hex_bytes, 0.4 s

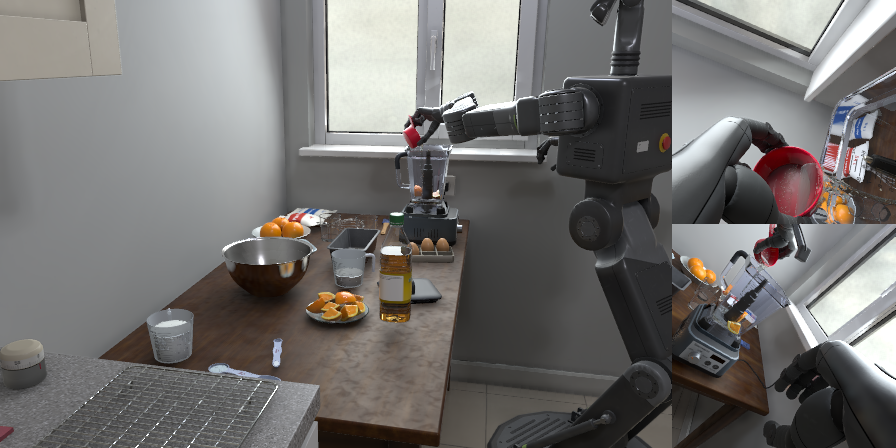R 712 356 2042, -30 89 35, -79 -44 43, 31, tips 15 23 124, 21 70 126, 4 70 125, -13 71 121, -27 72 109. L 269 268 2120, -64 76 9, 39 42 -82, 67, tips 15 -6 124, 24 -88 125, 6 -87 125, -10 -43 56, -22 -42 51. Base. Camera 653, 0 26 96, 100 1 0

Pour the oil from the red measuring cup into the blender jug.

800800800800800800AD080080080080080080080080080080080080080080080085F8237D09DC5488F3768800800800800800800800800800800800800800800800800800800
